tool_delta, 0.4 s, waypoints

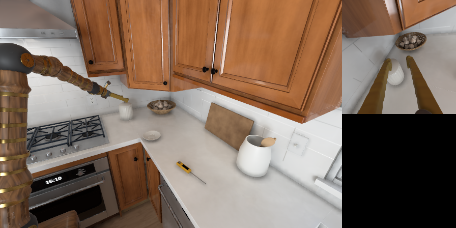R -441 479 1379, 45 52 73, 79 14 -59, 60. Camera 723, 0 42 91, 100 1 0

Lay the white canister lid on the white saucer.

R478428528502506481500
